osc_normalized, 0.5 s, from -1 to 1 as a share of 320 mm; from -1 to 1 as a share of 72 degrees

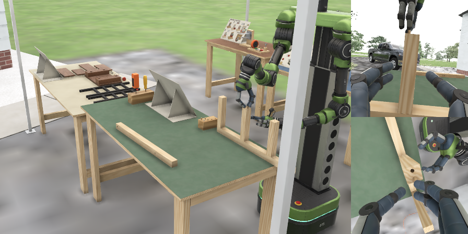R 654 94 1066, -15 15 -98, -97 18 18, 14, tips 0 -15 146, 12 16 147, -12 14 146. L 570 76 947, 96 3 26, 3 -100 1, 59, tips 0 39 145, 12 -38 147, -12 -38 147. Base. Camera 2020 1619 1815, -47 -79 -38, -86 51 0

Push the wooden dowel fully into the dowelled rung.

[0.060, -0.112, 0.171, 0.014, -0.039, -0.104, 0.77, 0.000, 0.000, 0.000, 0.000, -0.031, -0.014, 0.000, 0.000, 0.000, 0.002, 0.002, -0.001, 0.000, 0.000, 0.000, 0.06, 0.000, 0.000, 0.000, 0.000, 0.000, 0.000, 0.000, 0.000, 0.000, 0.000, -0.001, 0.000]
